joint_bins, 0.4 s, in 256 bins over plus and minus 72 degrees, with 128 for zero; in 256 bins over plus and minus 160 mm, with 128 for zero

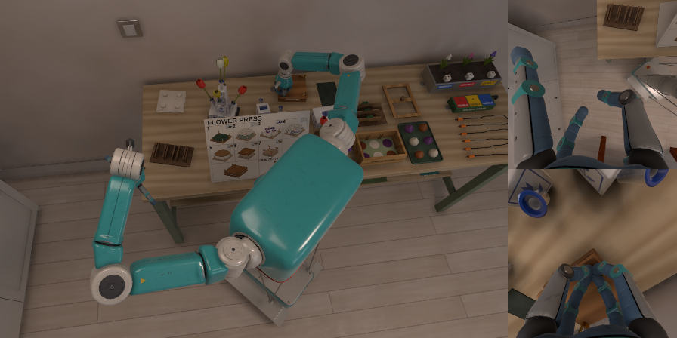R joints 52 84 -71 88 93 -68 58, 424 -528 57, 0 -1 -100, 74 -68 0, 1, tips 0 -7 121, 8 0 122, 0 8 122, -8 0 122. L joints 91 78 -48 112 -79 104 -33, 421 301 411, 33 0 -94, -1 -100 0, 24, tips 0 19 123, 94 0 110, 0 -18 123, -96 0 108. Torso joints 511. Base. Camera -118 429 1390, 26 -37 -89, -77 -64 4

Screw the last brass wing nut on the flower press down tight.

128 128 128 127 128 128 139 0 128 128 128 128 128 128 128 128 128 128 128 128 128 128 128 128 128 128 128 48 128 128 128 128 128 128 128 128 128 128 128 128 128 128 128 128
